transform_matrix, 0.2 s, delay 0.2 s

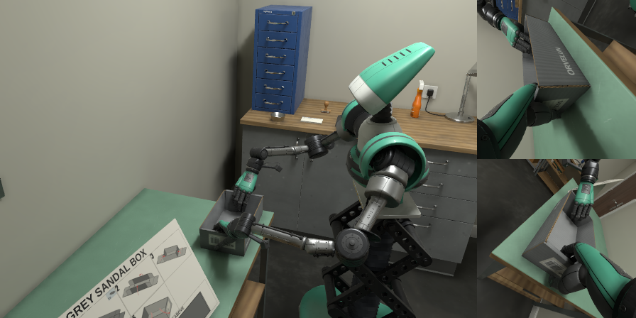R 512 -75 31, 17 -6 -98, 25 97 -1, 34, tips 15 33 124, 21 82 125, 4 83 126, -12 82 122, -27 78 109. L 589 220 24, 59 2 -81, 2 100 4, 4, tips 12 -47 124, 21 -65 124, 4 -68 124, -12 -69 121, -27 -69 109. Base. Camera 438 1374 926, 7 -90 -43, -100 -8 2
right matrix: -0.952 0.255 0.170 0.512 0.249 0.967 -0.056 -0.075 -0.179 -0.010 -0.984 0.031; gripper: 0.034; thumb: 0.015 0.033 0.124; index: 0.021 0.082 0.125; middle: 0.004 0.083 0.126; ring: -0.012 0.082 0.122; little: -0.027 0.078 0.109
left matrix: -0.809 0.024 0.587 0.589 0.046 0.999 0.022 0.220 -0.586 0.045 -0.809 0.024; gripper: 0.004; thumb: 0.012 -0.047 0.124; index: 0.021 -0.065 0.124; middle: 0.004 -0.068 0.124; ring: -0.012 -0.069 0.121; little: -0.027 -0.069 0.109
base: 0.000 0.000 0.000

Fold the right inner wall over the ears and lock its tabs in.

right matrix: -0.948 0.245 0.204 0.514 0.250 0.968 -0.002 -0.076 -0.198 0.049 -0.979 0.030; gripper: 0.031; thumb: 0.015 0.036 0.124; index: 0.020 0.082 0.125; middle: 0.004 0.082 0.126; ring: -0.012 0.081 0.122
left matrix: -0.811 0.027 0.585 0.589 0.048 0.999 0.020 0.221 -0.583 0.044 -0.811 0.015; gripper: 0.000; thumb: 0.021 -0.082 0.106; index: 0.021 -0.051 0.119; middle: 0.004 -0.061 0.122; ring: -0.013 -0.064 0.120; little: -0.027 -0.066 0.109
base: 0.000 0.000 0.001
